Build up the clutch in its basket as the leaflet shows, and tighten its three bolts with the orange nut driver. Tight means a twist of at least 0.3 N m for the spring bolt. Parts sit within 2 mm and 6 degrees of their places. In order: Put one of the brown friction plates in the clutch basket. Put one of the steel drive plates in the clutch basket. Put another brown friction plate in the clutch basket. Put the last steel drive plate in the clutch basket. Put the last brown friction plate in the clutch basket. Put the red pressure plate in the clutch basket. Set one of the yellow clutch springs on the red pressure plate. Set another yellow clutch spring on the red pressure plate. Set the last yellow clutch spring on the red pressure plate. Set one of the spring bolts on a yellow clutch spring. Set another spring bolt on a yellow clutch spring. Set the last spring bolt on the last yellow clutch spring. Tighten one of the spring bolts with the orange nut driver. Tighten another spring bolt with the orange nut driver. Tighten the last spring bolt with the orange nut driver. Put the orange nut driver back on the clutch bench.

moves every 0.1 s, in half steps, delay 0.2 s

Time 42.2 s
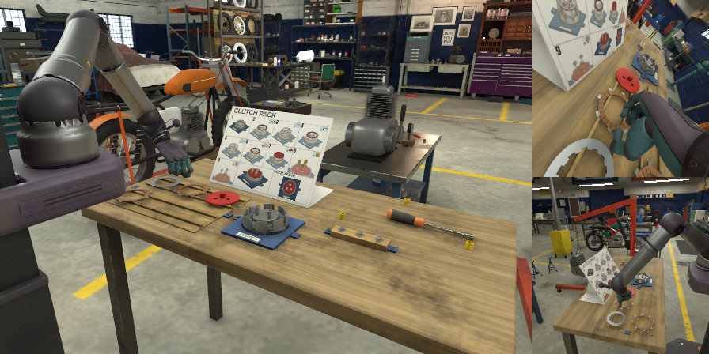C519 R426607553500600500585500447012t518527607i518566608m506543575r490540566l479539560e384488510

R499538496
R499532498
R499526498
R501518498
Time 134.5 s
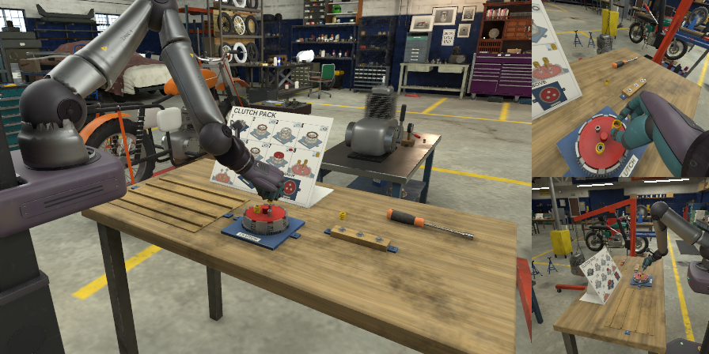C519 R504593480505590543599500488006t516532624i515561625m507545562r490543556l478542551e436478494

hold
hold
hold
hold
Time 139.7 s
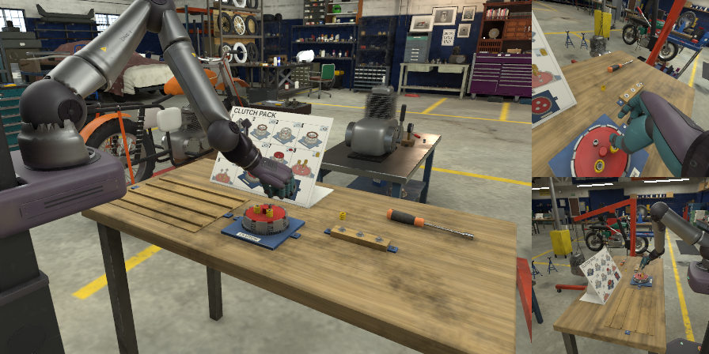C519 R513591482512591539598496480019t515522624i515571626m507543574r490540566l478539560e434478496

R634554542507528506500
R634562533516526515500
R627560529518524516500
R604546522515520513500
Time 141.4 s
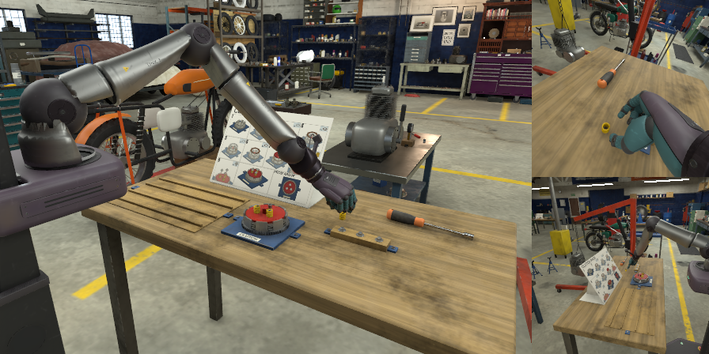C519 R555607494520591537588500452020t515522624i515571626m507543574r490540566l478539560e459497488

R506524516
R506520514
R505516510
R504512507
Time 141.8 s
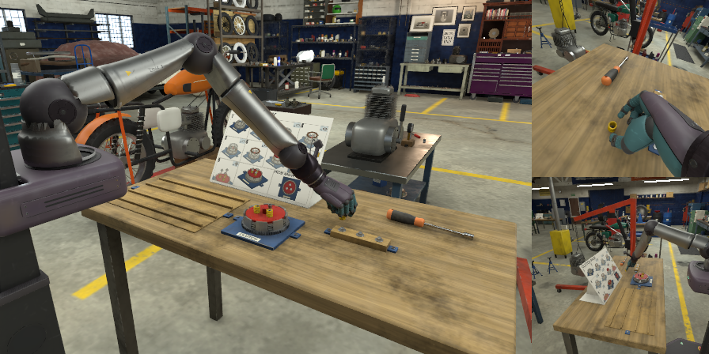C519 R556612497520591537588500452020t515522624i515571626m507543574r490540566l478539560e459502490

hold
R500502500
hold
Rt501506500i500494500
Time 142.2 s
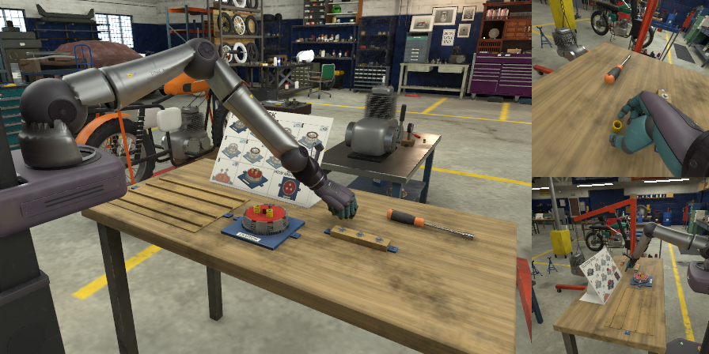C519 R557614499520591537588500452020t515522624i515571626m507543574r490540566l478539560e460505490

hold
Ri500494500
Rt500505500i500494500
Ri500494500
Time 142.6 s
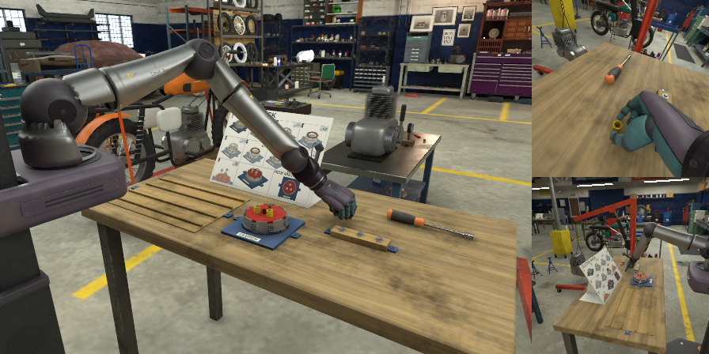C519 R557614499521591537588500452012t515527624i515566626m507543574r490540566l478539560e460505490

Rt499504500i500494500
Rt500504500i501493500
Rt500504499i501495498
Rt501508497i502492496m500500497r500500497l501501498
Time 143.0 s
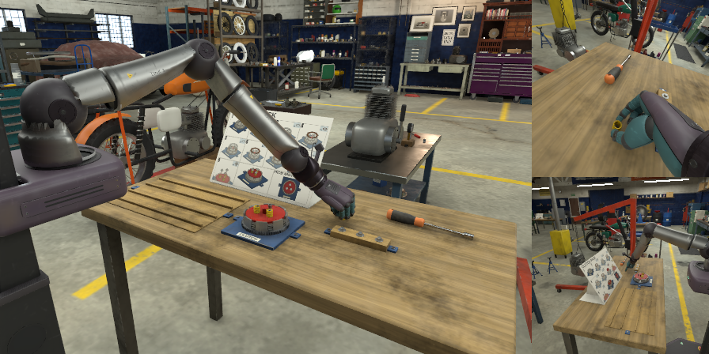C519 R557614499521591537588500452006t515530625i515561626m507543574r490540566l478539560e460505490

Rt501510497i501492497
Rt501511497i501491497m500500497r500500497l501501497
Rt501510498m500500497r500500497
Rt501509498m500500497r500500497l500500498
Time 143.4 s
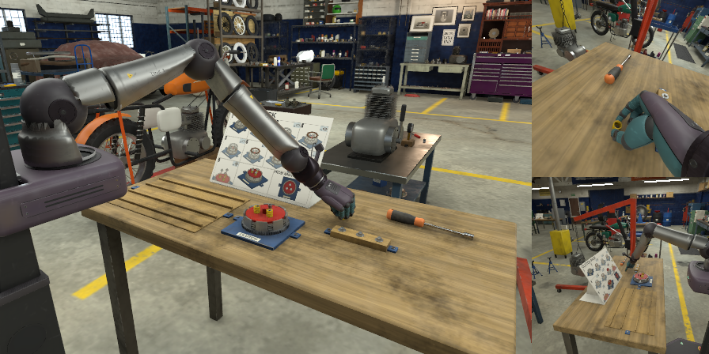C519 R557614499520591537588500452005t515531624i516560625m507543571r490540563l479540558e460505490

Rm500500497r500500497l500500498
hold
Rm500500497r500501497l500501498
hold
Rm500500497r500501498l500501498
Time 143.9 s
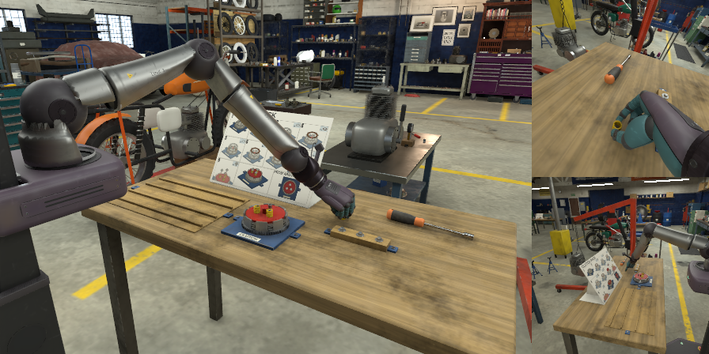C519 R557614499521591537588500452005t515531624i516560625m507543568r490540560l479540554e460505490

R498496499
R498494499m500501498r499501498l500501498
R498488499
R499482498
R499472498m500501499r500502499
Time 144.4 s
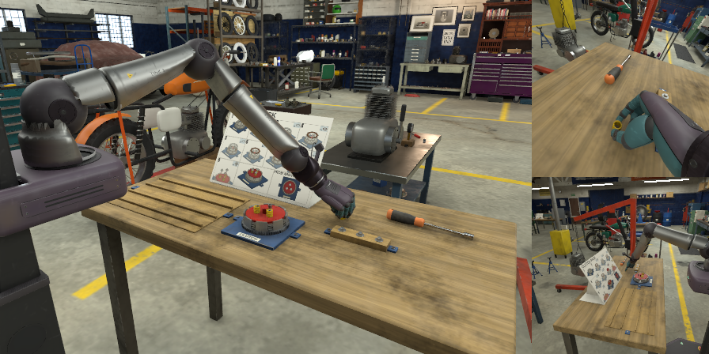C519 R557614499521591537588500452005t515531624i516560625m507544564r490541557l478541552e460505490

R499464498
R499458498
R499454498
R500458500
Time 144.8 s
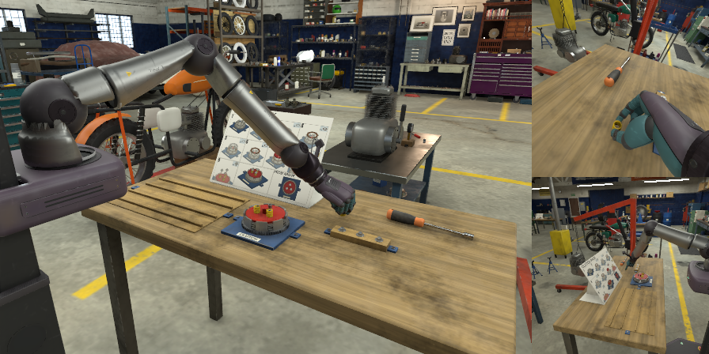C519 R557610499521591537588500452006t515531624i516560625m507545563r490543555l478542551e459502490

R498468499
R498480499
hold
hold
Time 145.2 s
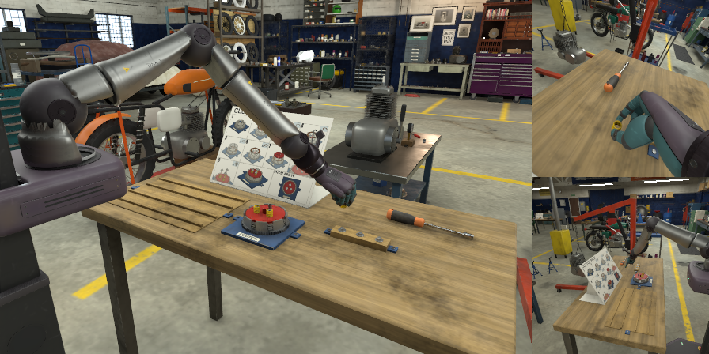C519 R557604499521591537588500452006t515531624i516560625m507545563r490543555l478542551e459496488

hold
hold
R481492494501502498500
R457486491
R419472486495504494500
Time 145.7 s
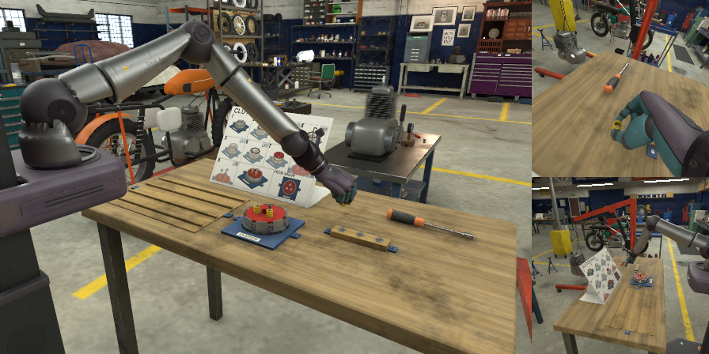C519 R557603499520591537588500452006t515531624i516560625m507545563r490543555l478542551e458495487

R389458482491506489500
R367444477487508486500
R357438475487508486500
R356448472495506494500e351470554
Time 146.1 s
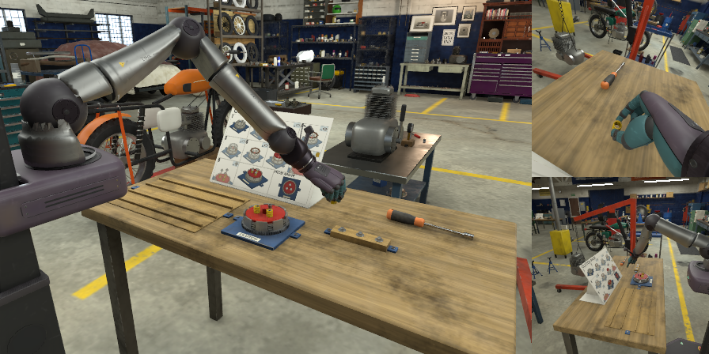C519 R547600498523591535587497450006t515531624i516560625m507545563r490543555l478542551e448492495

R357464468507504504500
R363492468513502512500
R371516470514500515500
R394530477511500512500t502510498i501491498
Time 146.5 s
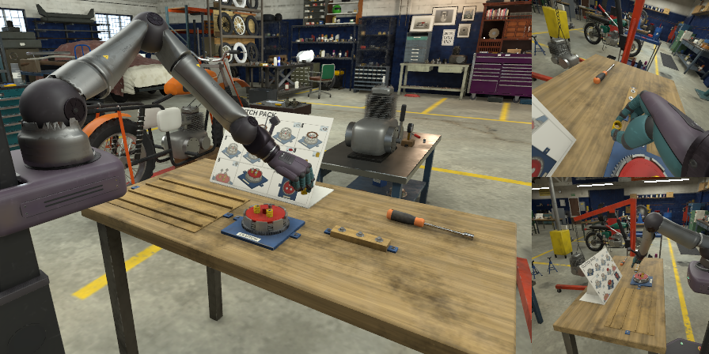C519 R525592494528591531585491448006t515531624i516560625m507545563r490543555l478542551e424488507

R422534483
R453524488
R478514491501500502500
R491504495
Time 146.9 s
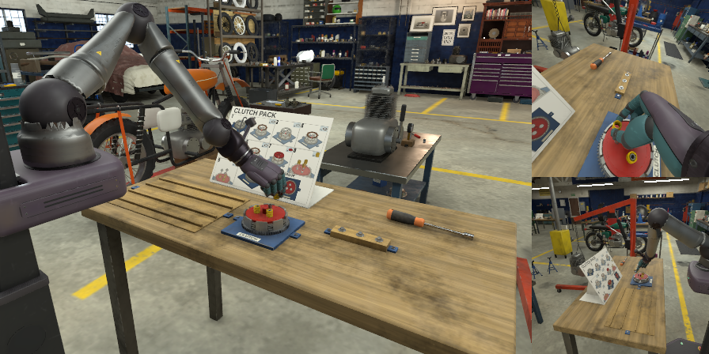C519 R507595491523590537585500447006t516532625i515560626m507545563r490543555l478542551e416484507

hold
hold
hold
R501502498
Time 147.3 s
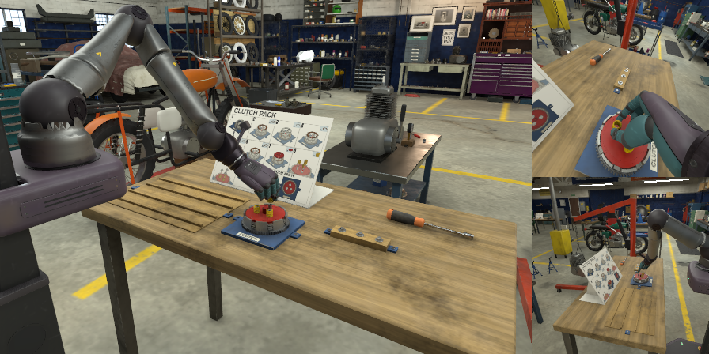C519 R504597490522590537585501447006t516532625i515560626m507545563r490543555l478542551e415485508

R499504498498500499500
R499508498497500497500
R499510498
R499512498
R499512498
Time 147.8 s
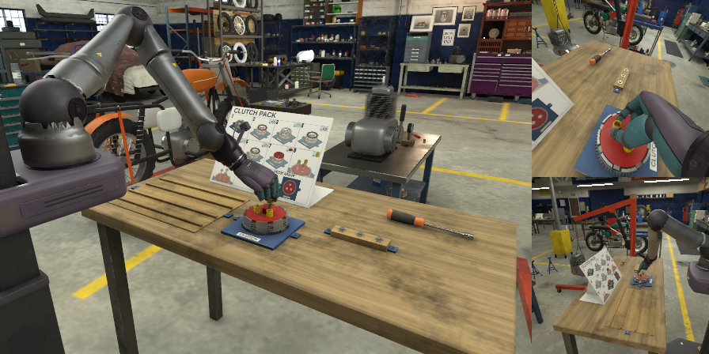C519 R504597490522590536585500447006t516532625i515560626m507545563r490543555l478542551e415486508

R499512498
R501512498
R501512498
R501514498
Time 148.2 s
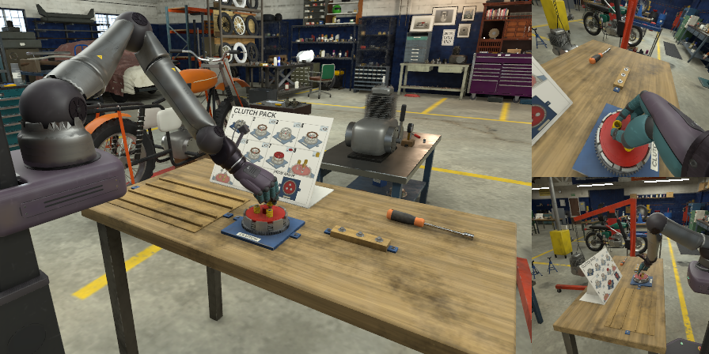C519 R504599490523590536585499447006t516532625i515560626m507545563r490543555l478542551e414489510

R499514498t500509497i502490497
R499512498
R499508498
hold
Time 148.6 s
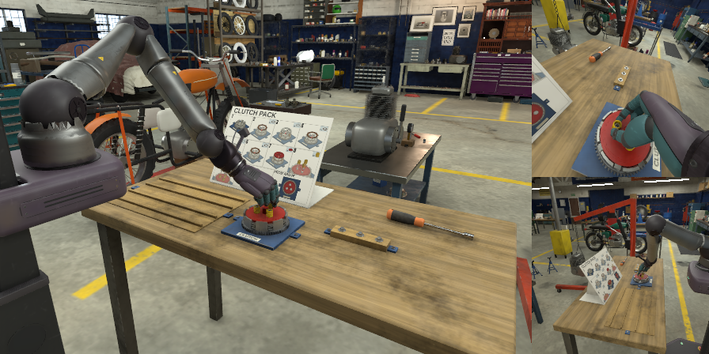C519 R504602490523590536585499447006t516532625i515560626m507545563r490543555l478542551e414491511

hold
hold
hold
hold
